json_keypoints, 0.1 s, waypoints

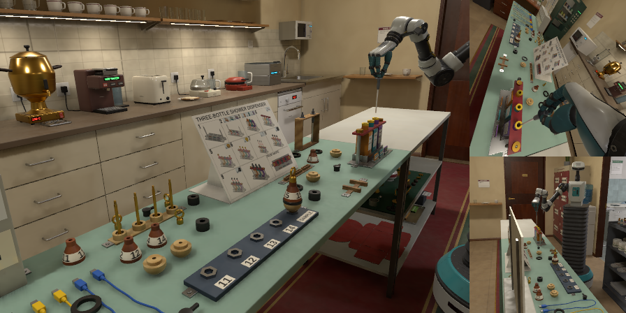R 506 -360 343, 5 0 -100, 100 -1 5, 5, tips 15 35 124, 24 55 126, 5 55 125, -10 43 56, -22 42 51. Base. Camera 1616 796 459, -35 -89 -29, -93 37 -3
{"arm": {"points": [500.0, -359.7, 462.8, 493.4, -360.1, 342.3, 518.1, -360.3, 343.5], "thumb": [15.0, 35.3, 124.3], "index": [24.0, 54.8, 126.0], "middle": [5.5, 55.3, 125.2], "ring": [-10.1, 43.1, 55.8], "little": [-21.9, 41.6, 51.3]}, "base": [0.0, 0.0, 0.000]}

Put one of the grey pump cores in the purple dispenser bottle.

{"arm": {"points": [500.2, -359.9, 453.0, 495.9, -360.2, 332.7, 515.9, -360.3, 333.6], "thumb": [16.1, 48.3, 120.3], "index": [22.1, 47.4, 122.9], "middle": [6.0, 49.8, 123.0], "ring": [-10.3, 43.4, 55.6], "little": [-21.1, 40.7, 52.1]}, "base": [-1.0, 0.3, 0.000]}
